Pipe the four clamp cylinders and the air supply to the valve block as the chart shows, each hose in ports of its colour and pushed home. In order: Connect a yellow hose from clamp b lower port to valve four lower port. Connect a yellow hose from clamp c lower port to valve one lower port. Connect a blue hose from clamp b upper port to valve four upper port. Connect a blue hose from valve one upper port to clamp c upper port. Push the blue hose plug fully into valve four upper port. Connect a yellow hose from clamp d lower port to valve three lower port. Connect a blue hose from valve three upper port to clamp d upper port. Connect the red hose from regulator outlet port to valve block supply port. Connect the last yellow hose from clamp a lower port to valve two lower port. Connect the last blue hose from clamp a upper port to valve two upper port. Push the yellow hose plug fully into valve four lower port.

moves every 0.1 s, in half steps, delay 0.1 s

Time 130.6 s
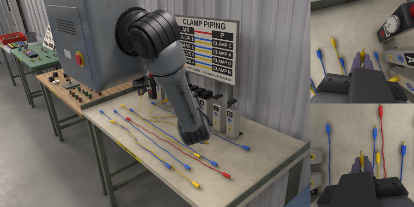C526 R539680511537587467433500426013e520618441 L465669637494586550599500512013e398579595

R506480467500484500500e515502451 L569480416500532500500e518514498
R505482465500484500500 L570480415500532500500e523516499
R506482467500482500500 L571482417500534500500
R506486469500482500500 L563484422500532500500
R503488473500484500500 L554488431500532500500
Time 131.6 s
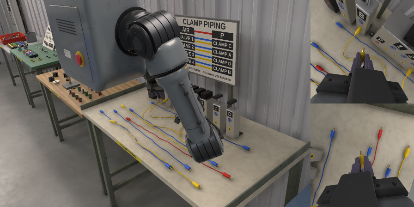C526 R542672497544587478456500410013e525617420 L495661601522587545590500457013e406584593

hold
hold
hold
R500496500 L498496501e502492503
R500482500e498482501 L500482500e502478503
R500464500e498466501 L501466502e501464502
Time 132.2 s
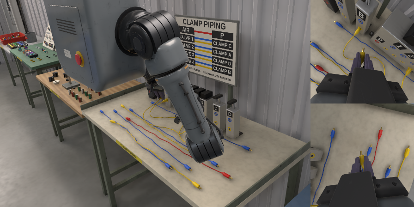C526 R541671497544587478456500410013e525617420 L495661601522587544590500456013e406584594

R500456500e500458500 L501456502e500458500
R500456500e500458500 L500454500e500460500
R500462500e501460502 L499460498e500460500
R500476500e501468502 L499476498e500470500
L500492500
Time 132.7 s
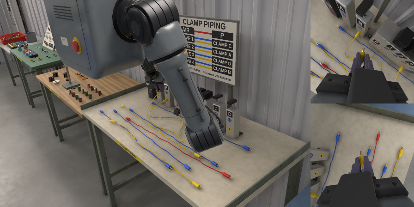C526 R541661497544587478456500410013e525606420 L495650601522587544590500456013e406573594

hold
hold
hold
hold
B501499503
B504499512
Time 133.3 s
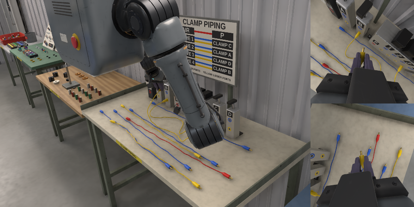C526 R541659497544587478456500410013e525605420 L495649601522587544590500456013e406571594

B508500525
B512500538
B516500551
B520500560
B522500567
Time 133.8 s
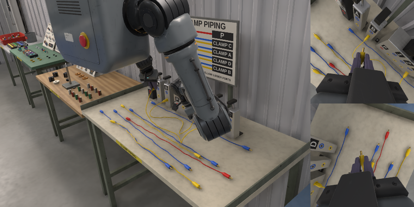C526 R542659510546587483466500406013e534605432 L484649608517587547594500467013e397571591

B523500571
B524500573
B523501571
B522501566
L497500499501500502500 B519500559
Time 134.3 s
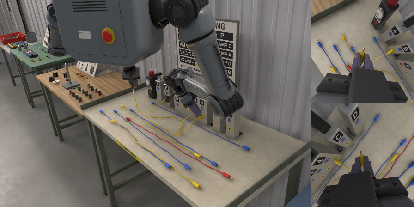C526 R537659541549587496493500400013e550605464 L455649621504587549600499493013e375571581

B516500550
L502502499 B512500539
B508500525
B504499511
hold
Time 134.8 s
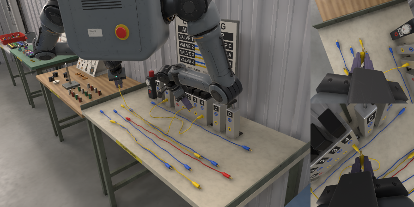C526 R529659561549587505510500400013e556605486 L434649625495587550599500510013e363572572

hold
hold
hold
hold
R505504494500498500500 L520506491500506500500
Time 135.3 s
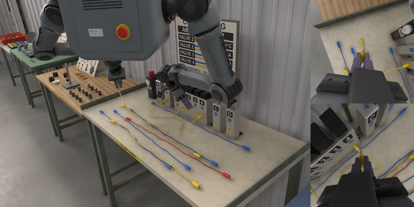C526 R529659561549587505510500401013e556605487 L434649625494587550599500511013e364572571

R512510489500494500500 L544512479500512500500
R519514485500488500500 L566518469500522500500
R521516481500484500500 L578522466500530500500
R521520478500484500500 L588526461500534500500e534510518
R526522477498484501500 L595528459500534500500e542512522
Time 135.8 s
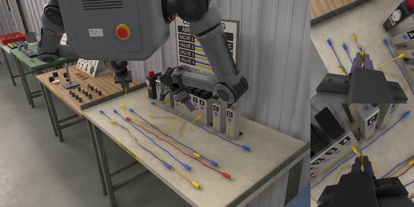C526 R533662558548587509518500402013e561603484 L447652619502587550600501495013e368575573

R527522479498484501500 L597528457502534499500e548514520
R526522477501484502500 L599530456499532498500e552516520
R524522479501482502500 L597530457499532498500e560514520
R528522481500482500500 L598530459499534498500e563514517
R525522480500484500500 L595534459500534500500e566514515
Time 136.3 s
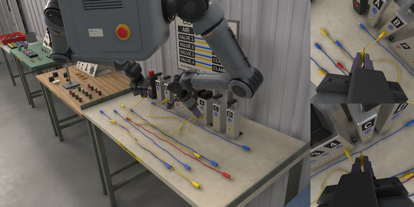C526 R540668551546587517534500406013e573597480 L474661607518587547593500464013e383579578

R524524479500484500500 L596536460500534500500e571514512
R525524480498484501500 L598536462500534500500e576514508
R525524483498484501500 L593538465500534500500e577512505
R522524482498484501500 L586538470499532498500e573508503
R520522486500484500500 L575538478499532498500
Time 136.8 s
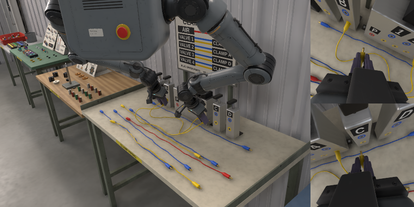C526 R546675546543587523548500413013e586587485 L501671597531587539577501436013e404583581

R514518493501484502500 L555534489500530500500
R511514498499486503500 L534528496500526500500
R506508498 L516516499500516500500
R502502499500498500500
hold
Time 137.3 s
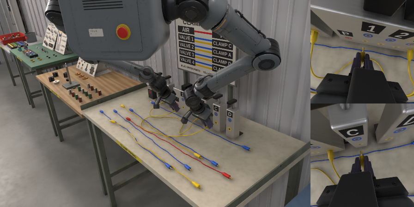C526 R550679544539588529559500419013e592578493 L514679594540587530559500419013e416584581

hold
hold
R512500511 L514502510498500501500
R525500519497500499500 L525502519497500502500
R528498520 L528498520
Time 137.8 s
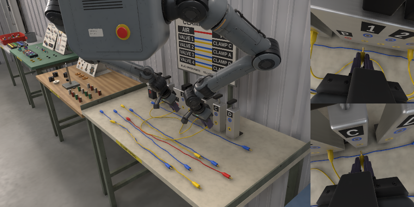C526 R550679544539588529559500419013e592578493 L514679594540587530559500419013e417584581

R520500515500500500500 L520498515
R519500514e506490508 L519498514
R527498518e507488507 L525496519
R533498523e507490503 L530492523
R537496526e507492503 L531488524
